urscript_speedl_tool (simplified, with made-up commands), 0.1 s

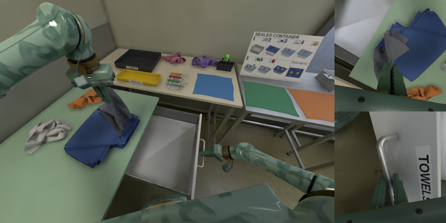R 206 654 225, -70 69 18, -67 -72 18, 12. L -225 282 302, -2 100 5, -99 -1 -12, 3. Base. Head -10 50. Camera 1362, 0 77 64, 100 0 0

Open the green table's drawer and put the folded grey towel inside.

right: speedl(in_tool([0.000, 0.000, 0.000, 0.00, 0.00, 0.00]), a=5)
right: rq_move(237)
left: speedl(in_tool([-0.003, -0.157, 0.003, 0.01, -0.19, 0.19]), a=5)
left: rq_move(244)
set_base([0.000, 0.000, 0.00])
set_head([0.00, 0.00])
